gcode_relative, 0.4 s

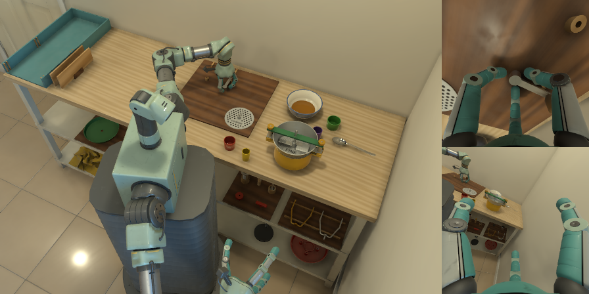R 380 -343 397, 37 92 -10, 93 -37 -3, 142, tips 0 -82 147, 71 41 147, -71 41 147. L 177 686 29, 0 0 -100, -67 74 0, 36, tips 0 26 146, 22 -13 146, -22 -13 146. Base. Camera 358 -790 1421, -9 62 -78, 99 12 -2

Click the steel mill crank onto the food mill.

T2 G91 G1 X0.0 Y0.0 Z0.0 A0.0 B0.0 C0.0 S22.9
T2 M100 (thumb) 0.0 -5.1 0.0
T2 M100 (index) -4.6 3.5 0.0
T2 M100 (middle) 4.6 2.5 0.0
